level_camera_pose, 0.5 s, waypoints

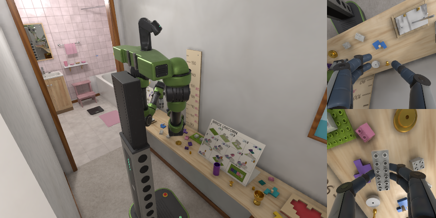R 96 972 1401, -1 100 -1, -91 -1 -41, 25, tips 0 -20 144, 12 22 146, -12 22 146. L -65 800 1564, 0 100 0, -17 0 99, 44, tips 0 31 146, 12 -30 147, -12 -30 147. Base. Camera 1893, -2 47 88, 100 5 0
R524743600499600499409499459025t500500500i500500500m500500500 L484700641500600500483500599044t500500500i500500500m500500500 B500500500

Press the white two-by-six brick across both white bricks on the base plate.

R558739584497600496418495443010t500529486i500474489m500474489 Lm500501500
